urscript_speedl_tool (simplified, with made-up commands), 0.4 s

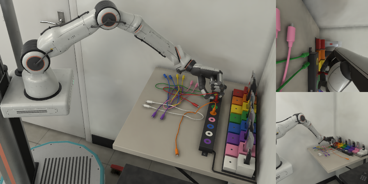R 403 873 1096, 26 61 -75, 97 -17 19, 0, tips 20 53 154, 26 78 159, 10 64 89, -14 61 80, -31 60 72. Base. Camera 919, 1 61 79, 100 -2 0

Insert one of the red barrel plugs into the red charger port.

speedl(in_tool([0.008, -0.001, 0.007, 0.00, 0.00, 0.00]), a=5)
rq_move(255)
set_thumb([0.000, 0.000, 0.000])
set_index([0.000, 0.000, 0.000])
set_middle([0.000, 0.000, 0.000])
set_ring([0.000, 0.000, 0.000])
set_little([0.000, 0.000, 0.000])
set_base([0.000, 0.000, 0.000])
